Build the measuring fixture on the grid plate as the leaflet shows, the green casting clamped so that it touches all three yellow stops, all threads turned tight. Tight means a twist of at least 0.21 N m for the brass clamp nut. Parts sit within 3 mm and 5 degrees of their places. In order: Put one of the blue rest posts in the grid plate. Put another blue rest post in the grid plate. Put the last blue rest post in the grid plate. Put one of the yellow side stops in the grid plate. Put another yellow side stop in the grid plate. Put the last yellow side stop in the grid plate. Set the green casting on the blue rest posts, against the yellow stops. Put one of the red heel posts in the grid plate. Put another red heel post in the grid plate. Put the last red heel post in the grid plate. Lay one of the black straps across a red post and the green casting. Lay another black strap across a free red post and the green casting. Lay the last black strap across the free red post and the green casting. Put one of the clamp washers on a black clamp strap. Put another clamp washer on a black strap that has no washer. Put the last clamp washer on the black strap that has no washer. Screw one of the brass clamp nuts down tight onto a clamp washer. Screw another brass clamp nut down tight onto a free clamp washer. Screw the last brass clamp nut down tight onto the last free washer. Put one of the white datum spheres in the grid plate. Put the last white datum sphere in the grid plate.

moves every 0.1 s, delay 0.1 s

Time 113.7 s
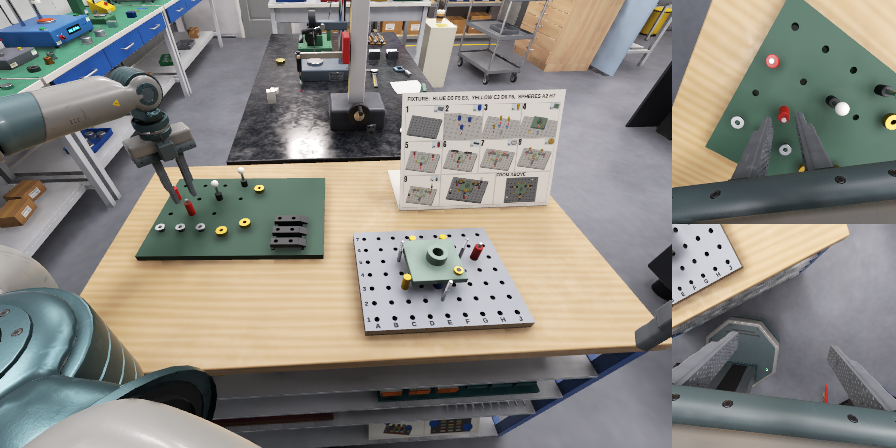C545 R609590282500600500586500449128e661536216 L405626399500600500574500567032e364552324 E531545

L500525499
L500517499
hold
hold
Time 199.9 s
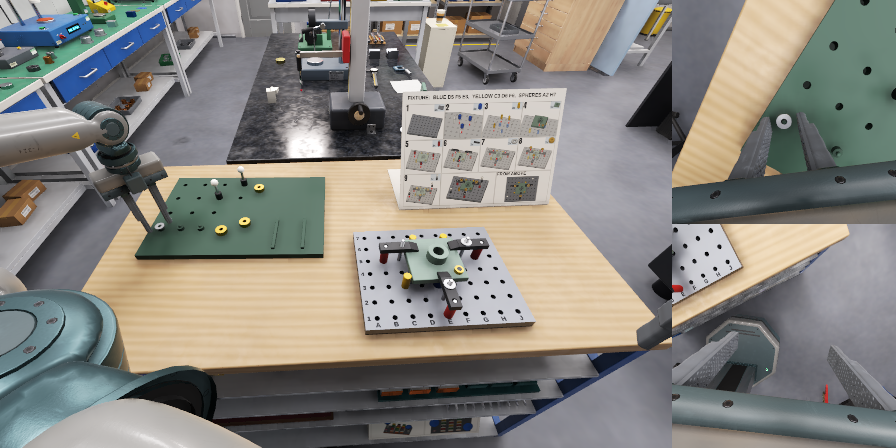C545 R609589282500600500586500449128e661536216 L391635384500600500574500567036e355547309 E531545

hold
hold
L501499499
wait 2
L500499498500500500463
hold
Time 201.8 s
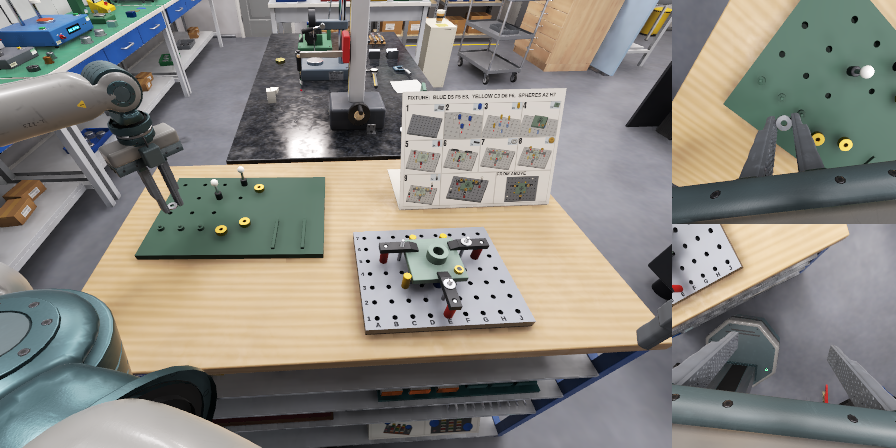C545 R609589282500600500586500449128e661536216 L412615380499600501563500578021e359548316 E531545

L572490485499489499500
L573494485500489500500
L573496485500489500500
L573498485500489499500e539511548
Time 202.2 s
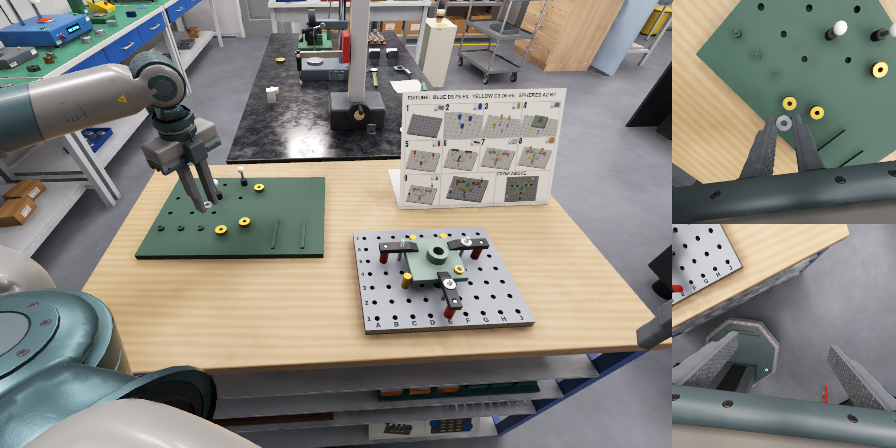C545 R609589282500600500586500449128e661536216 L435612376499600500553500585021e368552329 E531545

L573498485500489499500e543509547
L573498486500489499500e547508547
L573498485500489499500e553508547
L573499485500489500500e559508547
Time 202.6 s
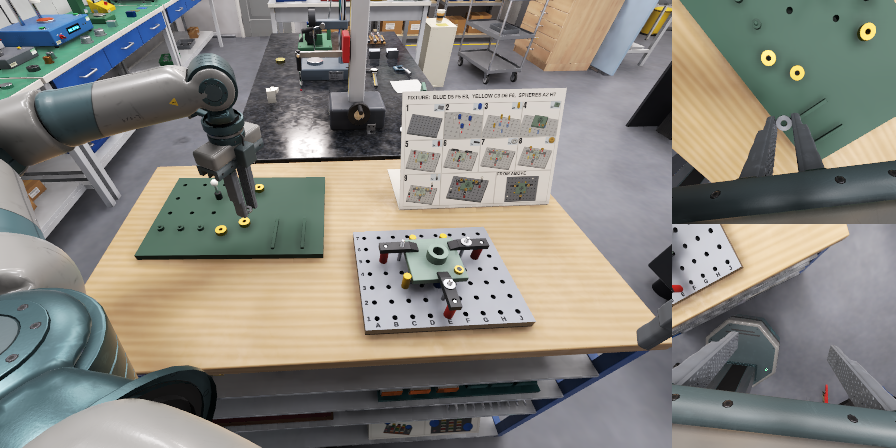C545 R609589282500600500586500449128e660536216 L458612372500600500542500591021e382555344 E531545

L573499485500489500500
L573499486500489500500
L573499485500489499500
L573499485500489499500
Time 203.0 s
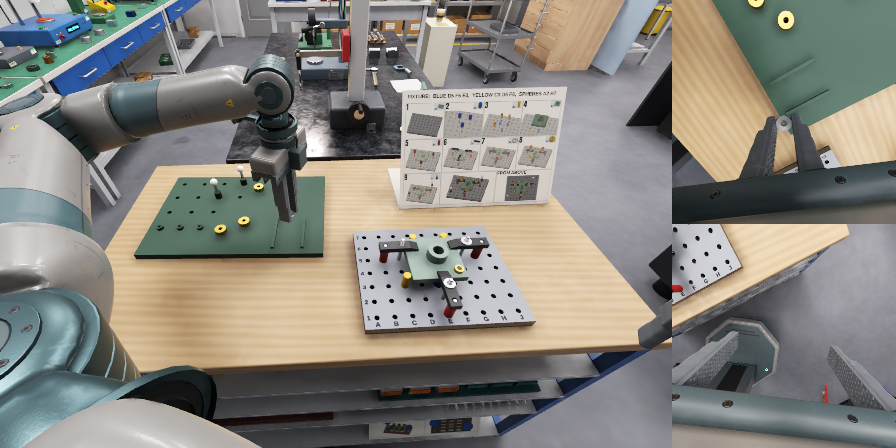C545 R608589281500600500586500449128e660535216 L482611368499600500530500595021e401557358 E531545

L573499485500489499500
L573500486500489499500
L573501486501489499500
L572503486501489499500
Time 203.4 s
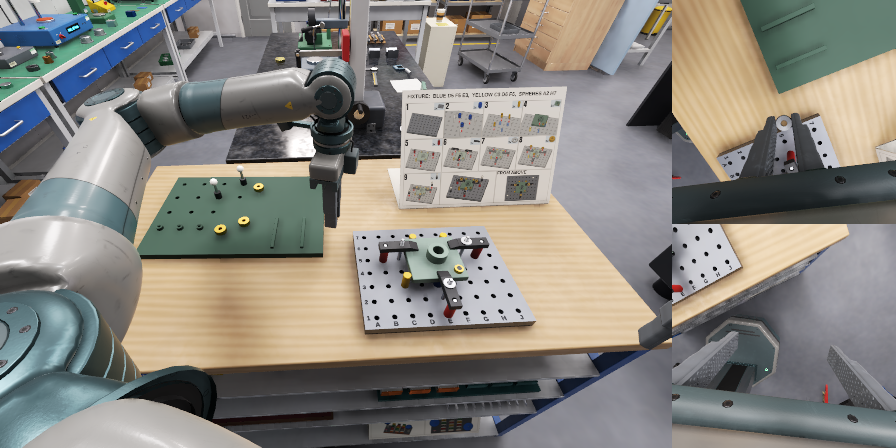C545 R608589281500600500586500449128e660535216 L505612364500600499518501598021e424559367 E531545

L570505486501489500500e574504512
L566508486500489500500e568503508
L556510488500490499500e557504504
L541513491500492499500e542508501
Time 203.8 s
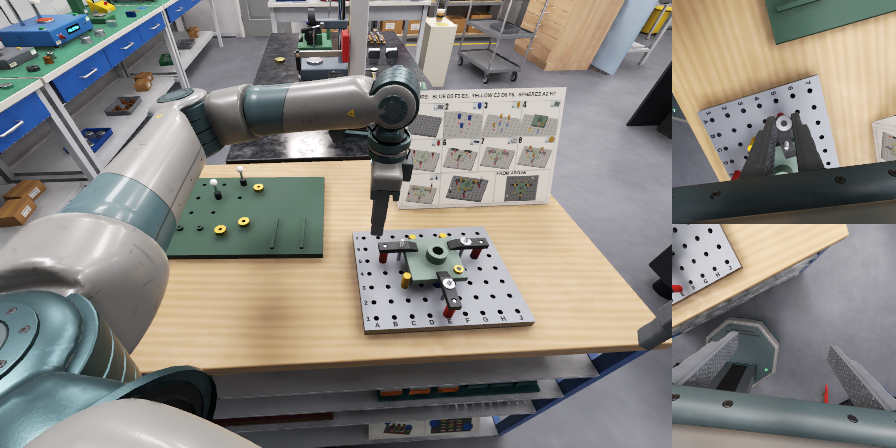C545 R608589281500600500586500449128e660536216 L527614360499600500506500600021e446561370 E531545

L526511494501494499500
hold
hold
hold
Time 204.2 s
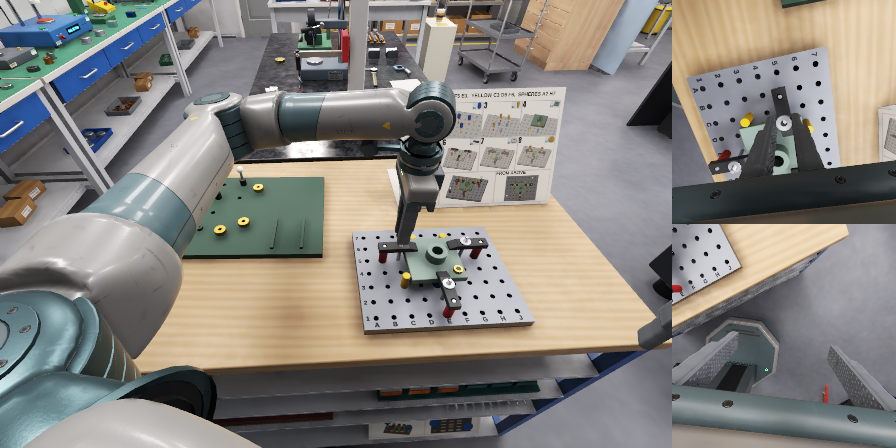C545 R608589281500600500586500449128e660535216 L535618358500600500500500600021e452562370 E531545

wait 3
L499500500
L498500501
hold
hold
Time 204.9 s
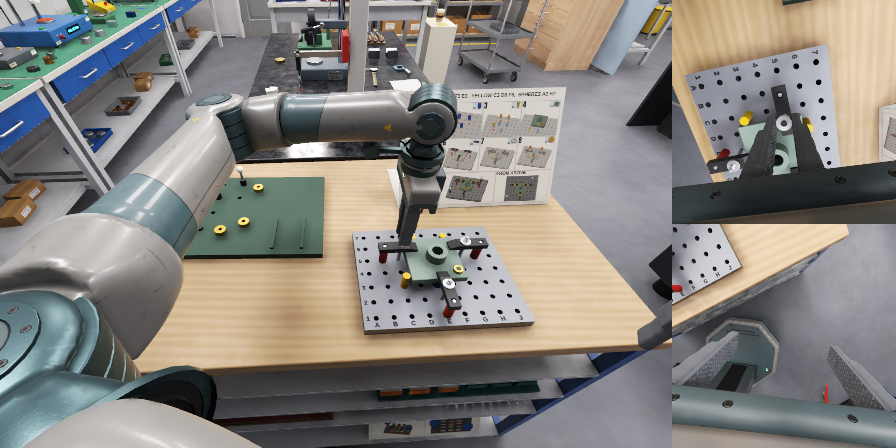C545 R608589281500600500586500449128e660535216 L536618358500600500500500600021e452562370 E531545

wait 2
L499500499
L499502499
L500504499
L500505499
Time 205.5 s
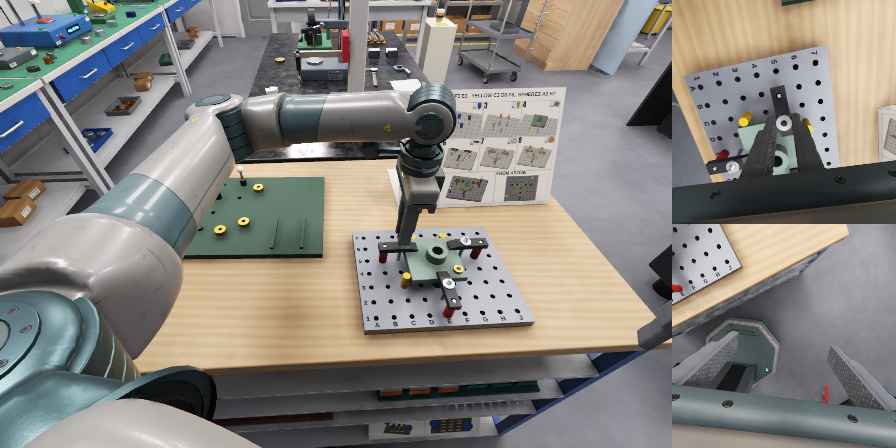C545 R608589281500600500586500449128e660535216 L536618358500600500500500600021e452563370 E531545

L499506499
L499507499
L499507499
L499507499
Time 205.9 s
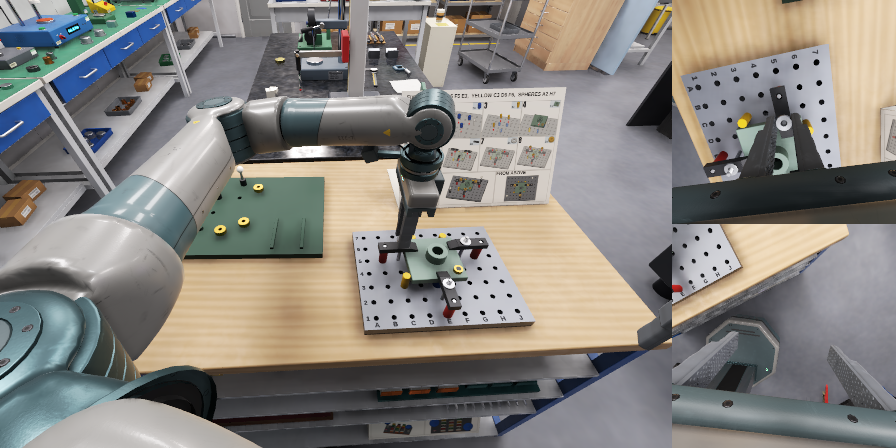C545 R608589281500600500586500449128e660535216 L536620358500600501500499600021e452564370 E531545

L499507499
L499507499
L499505499
hold
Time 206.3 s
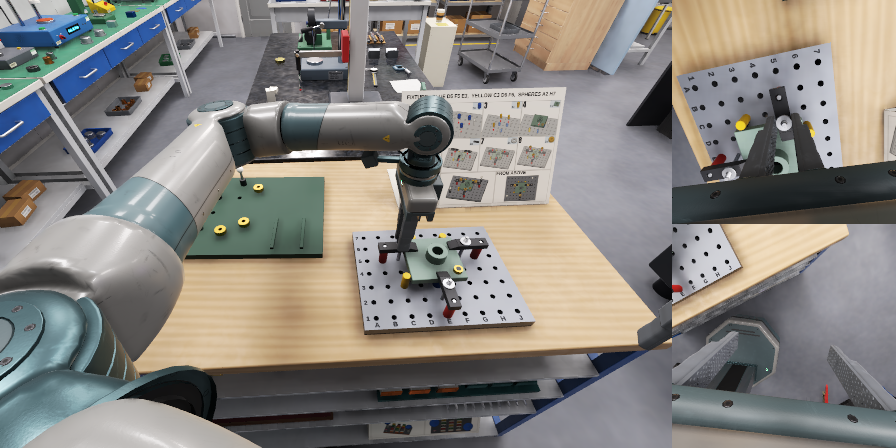C545 R608589281500600500586500449128e660535216 L536623358500600500500500600021e452566369 E531545

hold
hold
L499499499500500500520
hold
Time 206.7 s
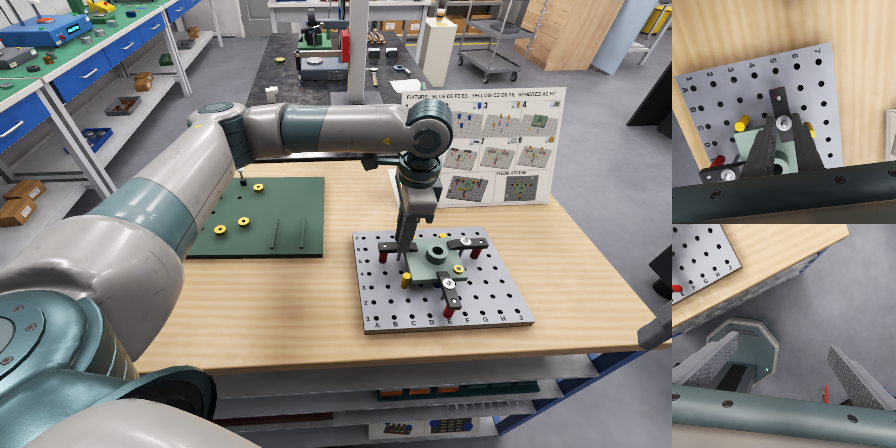C545 R608589281500600500586500449128e660535216 L536624358500600500500500600030e452566369 E531545

hold
hold
L499498500
L499489500
L496478501500499500500
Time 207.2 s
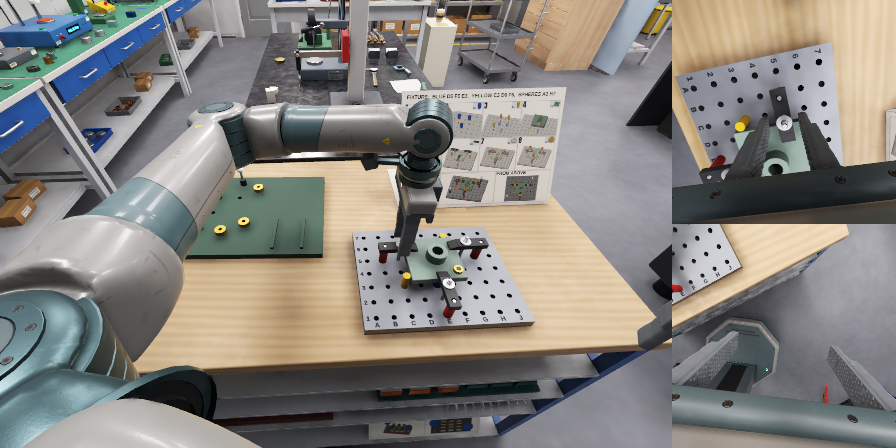C545 R608589281500600500586500449128e660535216 L536623358500600500500500600041e452565369 E531545

L481471505500494500500
L463471510500488500500
L445477516500482500500
L435485519499479499500
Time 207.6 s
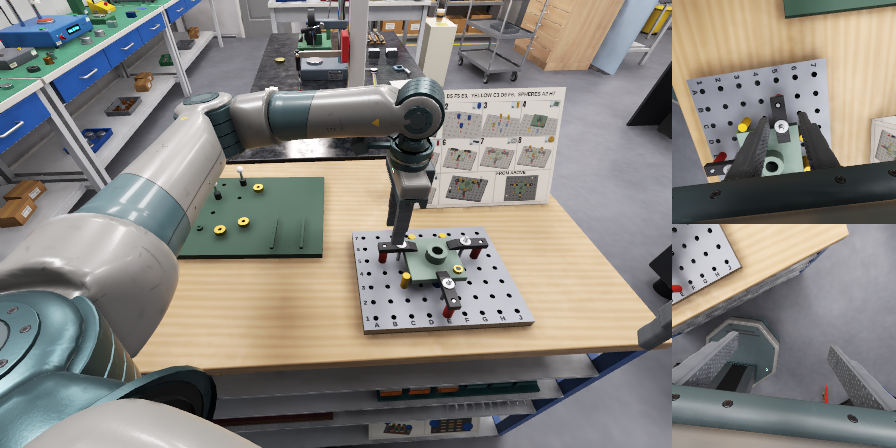C545 R608589281500600500586500449128e660535216 L527614361500600501489499599041e443561370 E531545

L431492521499477500500
L429496521499476500500
L430498521500476501500
L430499521500476501500
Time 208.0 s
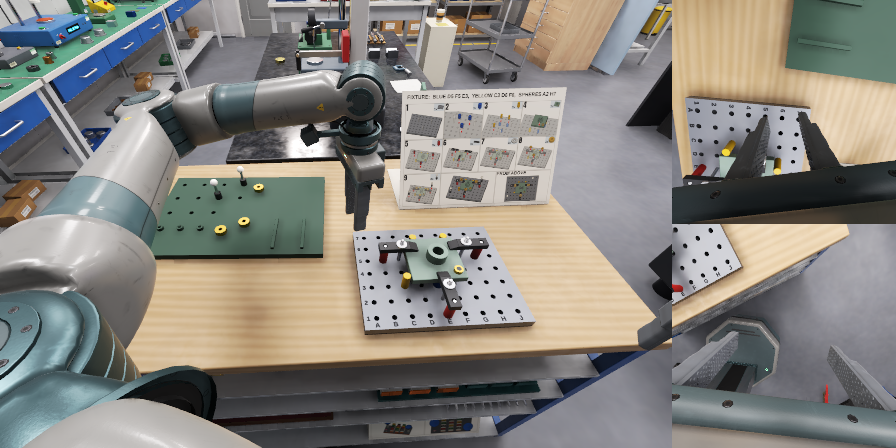C545 R608589281500600500586500449128e660535216 L505613368501600500464500593041e421560366 E531545

L430500520500476501500e435493476
L429500520500476500500
L429501521500476500500
L429503520500476500500
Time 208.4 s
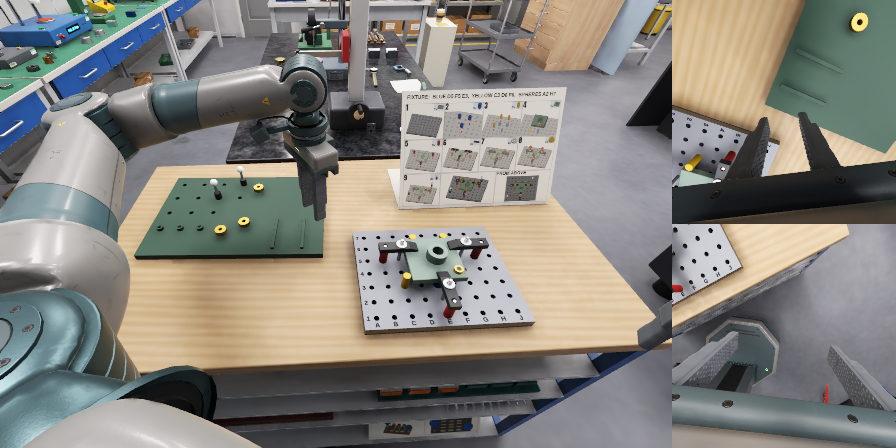C545 R608589281500600500586500449128e660535216 L483613375501600500441500581041e400558357 E531545

L430506520500476501500
L431508520500476501500
L432514520500476501500
L434520520500476500500
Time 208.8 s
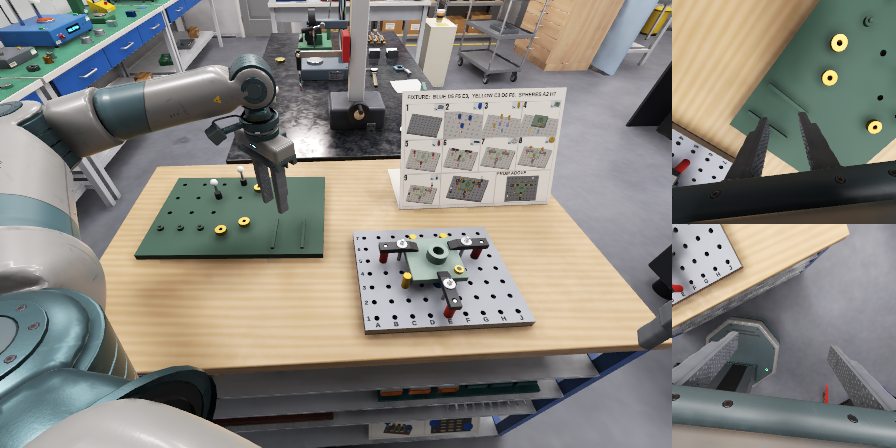C545 R608589281500600500586500449128e660535216 L461616382500600499422501562041e384557346 E531545

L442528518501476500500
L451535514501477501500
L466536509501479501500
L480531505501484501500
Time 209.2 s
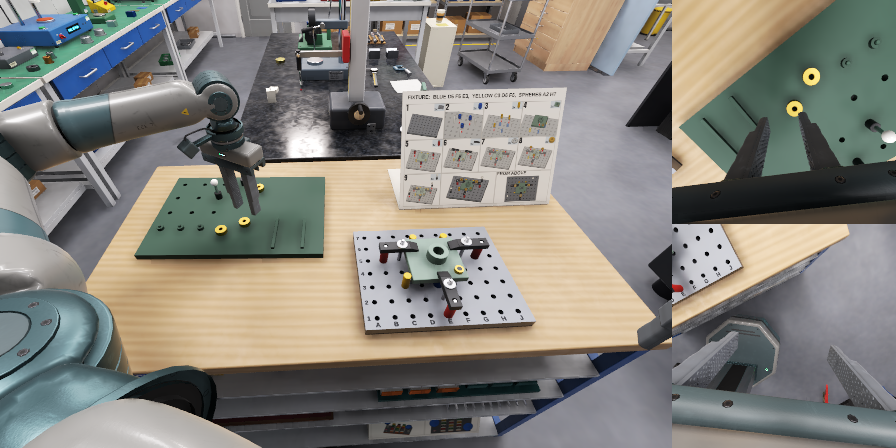C545 R609589282500600500586500449128e661536216 L445626387500600500408501540041e375557338 E531545

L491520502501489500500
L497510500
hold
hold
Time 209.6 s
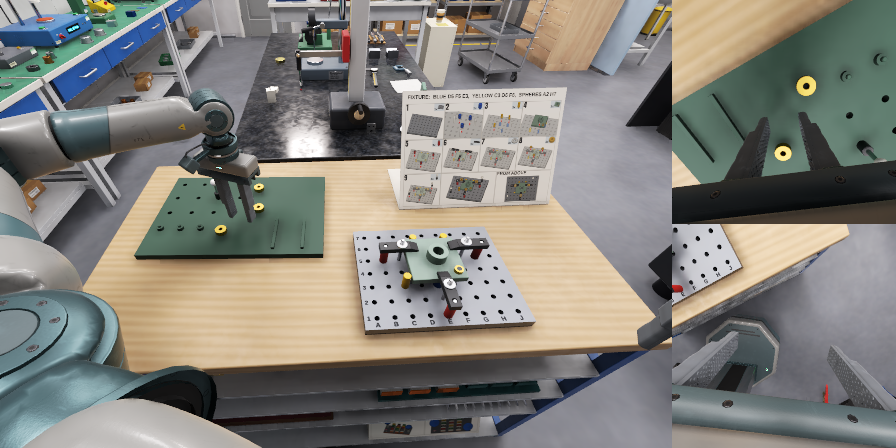C545 R609589282500600500586500449128e660536216 L443631388500600500405500531041e374558336 E531545

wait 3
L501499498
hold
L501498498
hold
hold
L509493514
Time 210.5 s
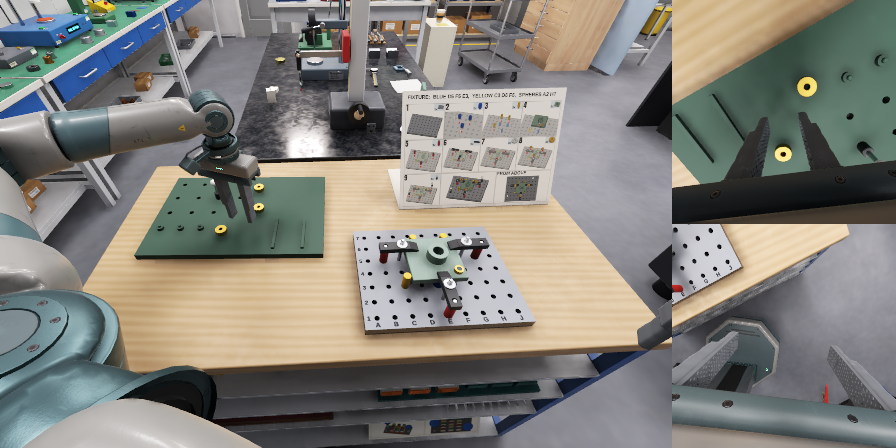C545 R609589282500600500586500449128e660535216 L443631387500600500405500531041e374558336 E531545

L517489528e525503524
L521494537
L520502535
L513506523500500501500
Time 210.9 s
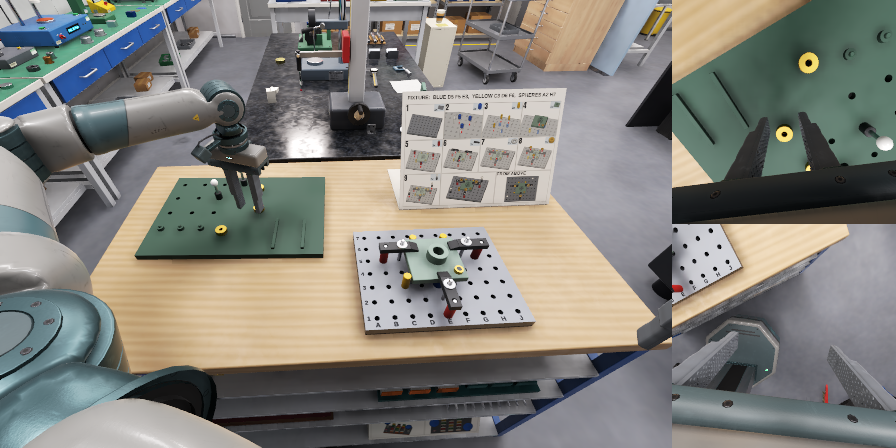C545 R609589282500600500586500449128e660536216 L448630397501600500405501531041e381559343 E531545

L507504512
hold
hold
hold
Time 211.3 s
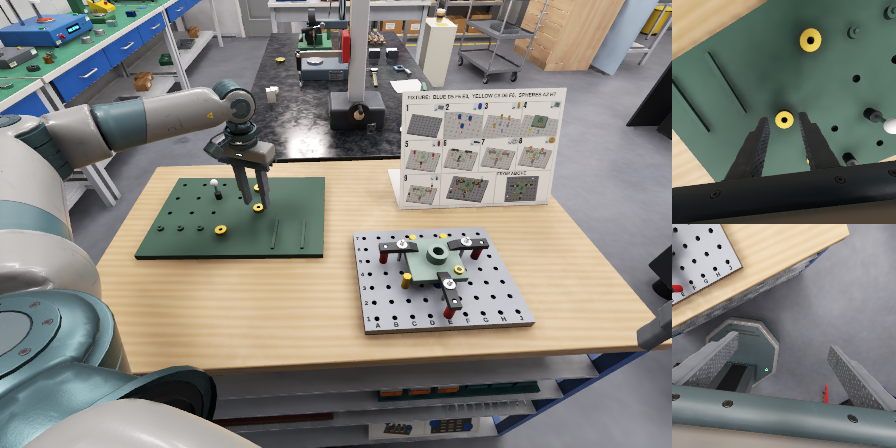C545 R608589281500600500586500449128e660536216 L450631400500600500405500531041e384560346 E531545

hold
L501504500
L500508500
L500510500
L500510499
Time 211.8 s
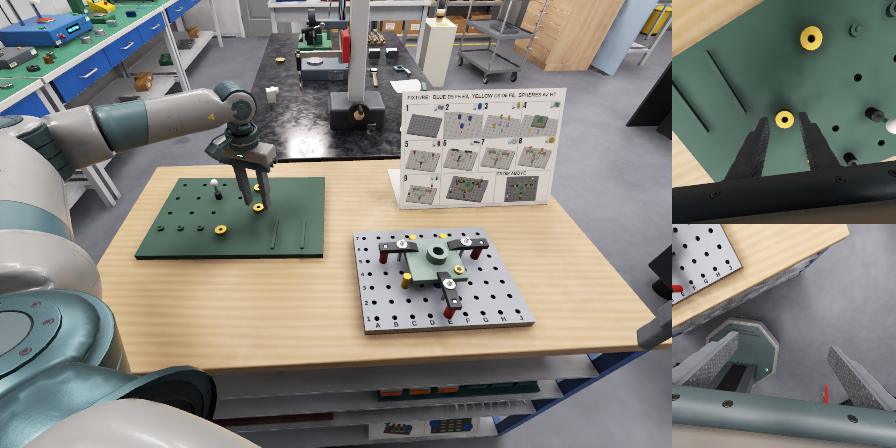C545 R608589281500600500586500449128e660536216 L450633401500600500405500531041e385561346 E531545

L500508499
L500506499
L500504499
hold
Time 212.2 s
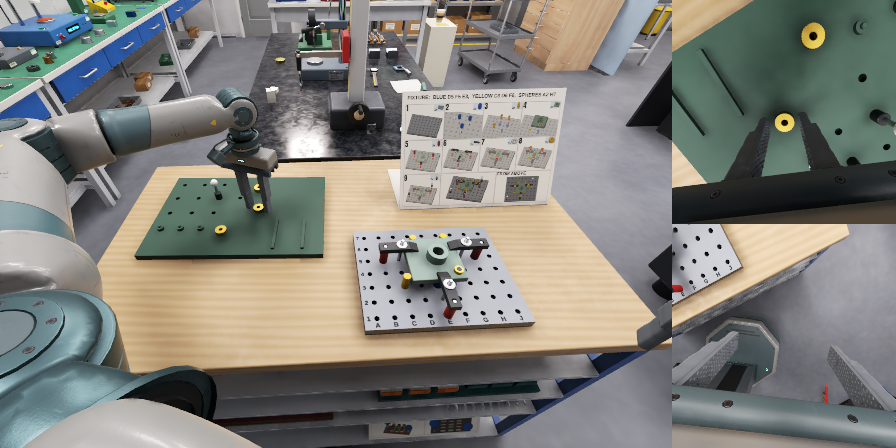C545 R608589281500600500586500449128e660536216 L450636401500600500405500531041e385562346 E531545

hold
hold
hold
L500498499500500500460
L500498499500500500460
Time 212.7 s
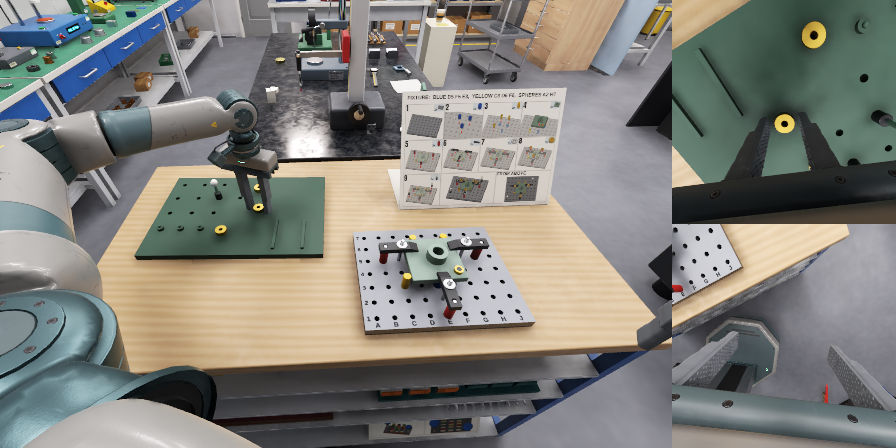C545 R608589281500600500586500449128e660536216 L450637401500600500405500531041e385562346 E531545

L500498499500500500470
hold
L500492499
L500481498500498500500
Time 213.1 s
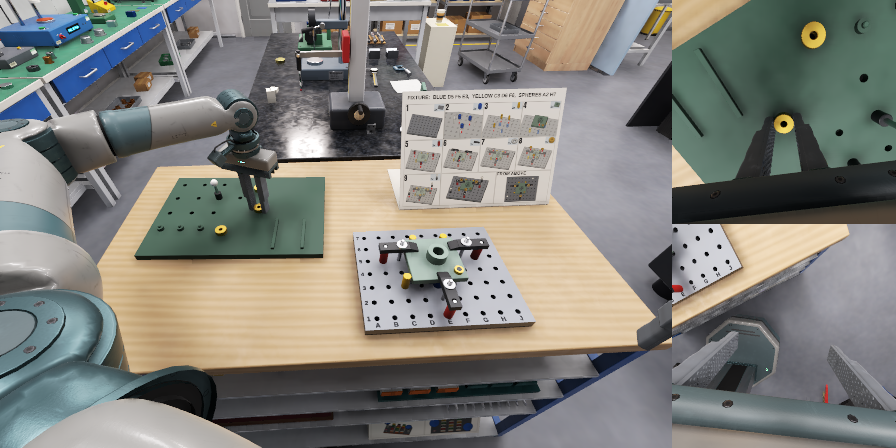C545 R608589281500600500586500449128e660536216 L450636401500600500405500531026e385562346 E531545

L507466496500495500500
L518452493500489500500
L533447488500485500500
L547451483500482500500
